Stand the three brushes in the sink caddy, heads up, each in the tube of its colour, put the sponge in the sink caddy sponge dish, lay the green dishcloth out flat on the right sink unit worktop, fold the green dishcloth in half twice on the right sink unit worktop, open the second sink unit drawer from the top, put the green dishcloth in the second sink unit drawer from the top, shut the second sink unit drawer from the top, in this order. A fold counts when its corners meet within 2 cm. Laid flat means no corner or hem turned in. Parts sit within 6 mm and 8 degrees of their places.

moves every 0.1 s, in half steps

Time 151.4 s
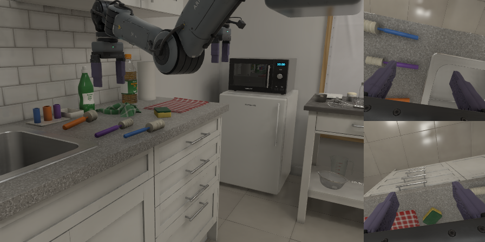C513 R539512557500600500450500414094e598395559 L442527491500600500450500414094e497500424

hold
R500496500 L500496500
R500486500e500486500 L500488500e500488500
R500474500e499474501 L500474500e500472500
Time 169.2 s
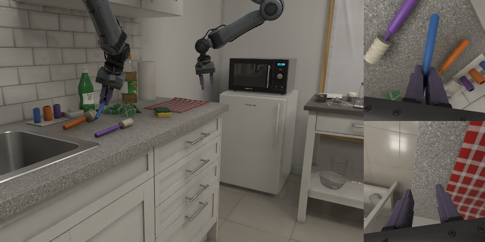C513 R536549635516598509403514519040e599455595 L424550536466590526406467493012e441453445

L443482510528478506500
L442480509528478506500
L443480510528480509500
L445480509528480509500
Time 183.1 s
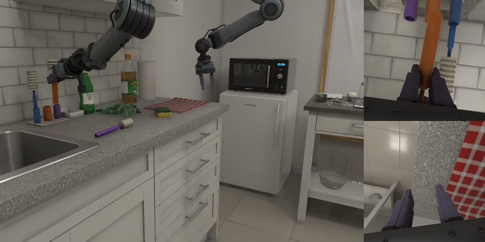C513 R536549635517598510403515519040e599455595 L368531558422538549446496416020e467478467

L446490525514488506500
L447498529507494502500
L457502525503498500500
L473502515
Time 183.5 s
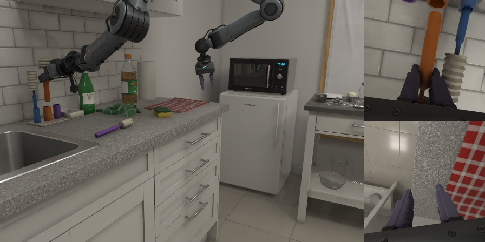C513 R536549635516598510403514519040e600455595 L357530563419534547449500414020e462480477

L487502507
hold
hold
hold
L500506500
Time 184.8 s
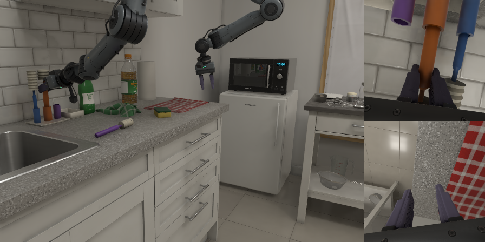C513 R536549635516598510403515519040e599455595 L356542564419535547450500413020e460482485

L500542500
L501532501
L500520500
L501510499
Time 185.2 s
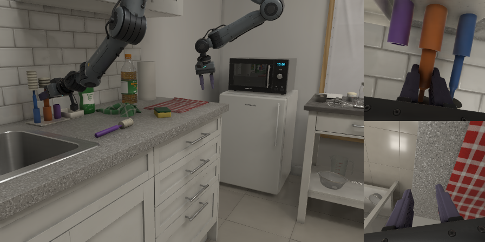C513 R536549635516598510403515519040e600455595 L356549564419535547450500413020e458482489

hold
L500500500
hold
L500500500500500500518
L500500500
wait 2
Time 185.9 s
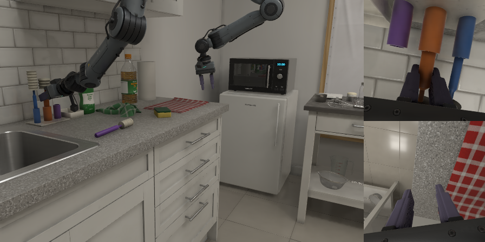C513 R536549635516598510403515519040e599455595 L356550564419535547450500413021e458482489

hold
hold
L501500499
L514498492
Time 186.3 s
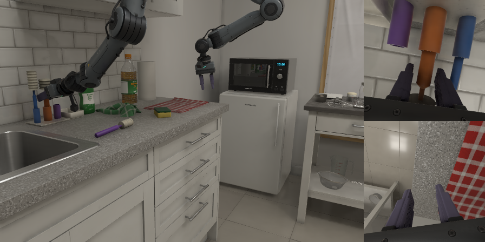C513 R536549635516598510403514519040e599455595 L356550564419535547450500413038e459482489

L530496482
L556498468497504500500
L573496460493508498505e539492426
L576500460485512496500
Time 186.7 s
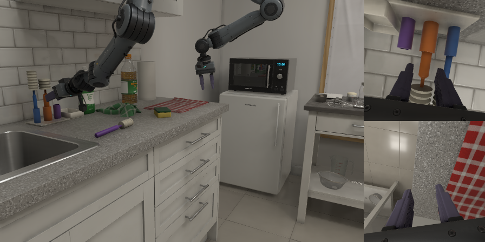C513 R536549635517598509403515519040e599455595 L369549556421538548447497415038e466481478

L570504466479518495500
L560508475475522494500
L550512480472522494500
L543512484472522494500
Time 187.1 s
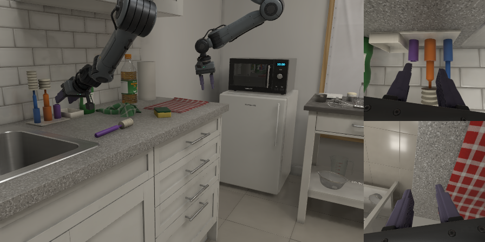C513 R536549635516598509403514519040e599455595 L382551551431552551434484427043e469477464

L544512485470522492500
L543510484470522492500
L540510484472522491500
L538510482472522491500
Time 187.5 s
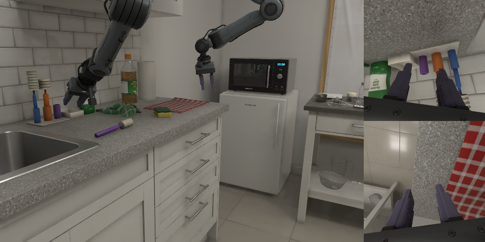C513 R536549635516598509403514519040e599455595 L391553547443567548421474444043e466472456

L540510484473524493500
L540512484473524493500
L538510482470522492500
L538508482470522492500
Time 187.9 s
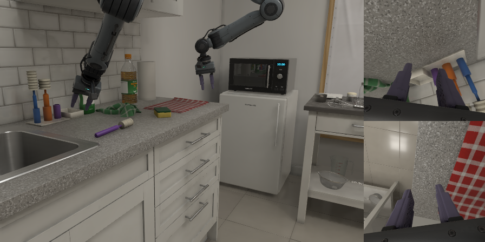C513 R536549635516598510403515519040e599455595 L401556543457581540411468468043e461467450

L538510482472522491500
L536510482472522491500
L538508482470522492500
L538508482470522492500
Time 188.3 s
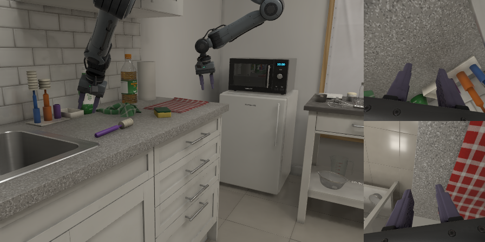C513 R536549635516598510403515519040e599455595 L409557539467590529406469488043e458466449

L537508481470522492500
L539510479472522491500
L539508479472522491500
L539506479470522492500
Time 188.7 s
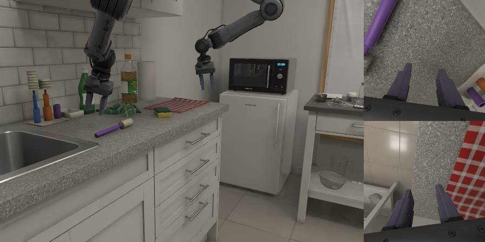C513 R536549635516598510403515519040e599455595 L417559535476596513404474511043e456466451

L540508481470522492500
L541508479472522491500
L540508478472522491500
L540506478470522492500
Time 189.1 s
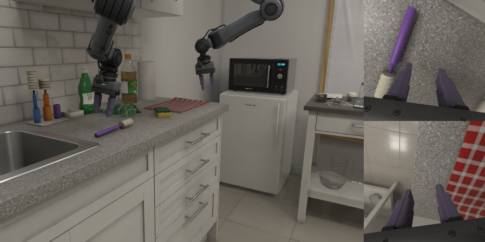C513 R536549635516598510403515519040e600455595 L426561530482598495407485532043e457469455

L543506478472522494500
L543506478473522493500
L539506477473520493500
L529506483480514494500
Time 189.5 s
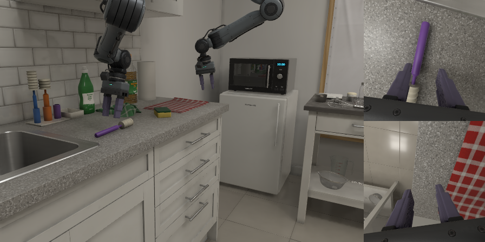C513 R536549635517598510403515519040e599455595 L435562525485596478413498549043e462474461

L519504490487508496500
L509502494493504498500
hold
hold
hold
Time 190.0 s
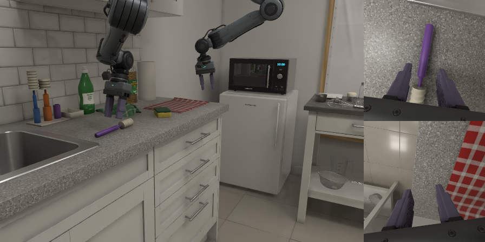C513 R536549635516598510403514519040e599455595 L436562524485596475414500551043e463475462

L503514500
L504530501
L501544501500498500500
L501550501
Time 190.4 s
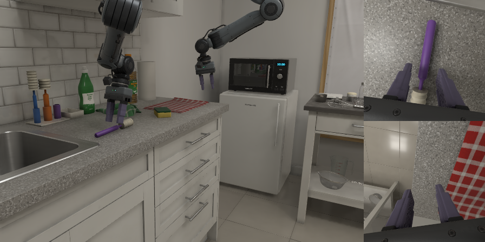C513 R536549635516598510403514519040e599455595 L437568524486596475414500551043e458475464

L500542500
L500526500501500501500
L501510499
L500502500
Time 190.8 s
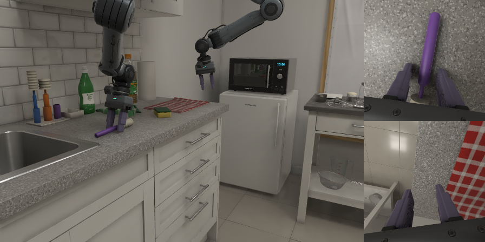C513 R536549635516598510403515519040e600455595 L437575524485596475414500550043e454474465

hold
L500500500500500500460
L500500500500500500460
L500500500500500500460
hold
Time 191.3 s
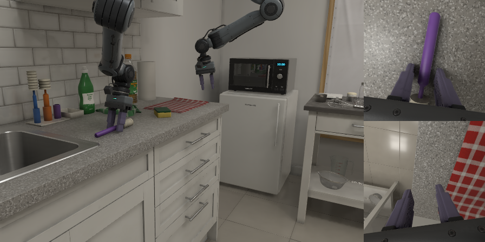C513 R536549635516598510403515519040e599455595 L437575524485596475414500550029e454474466

L500500500500500500470
hold
hold
hold
L499484499
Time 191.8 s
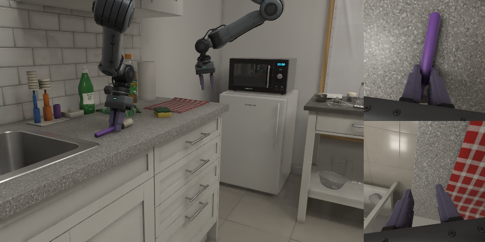C513 R536549635516598510403514519040e599455595 L437575524485596475414500550016e454474466

L496466501503498500500
L489452508507494502500
L480442517514490503500
L470450524521484505500
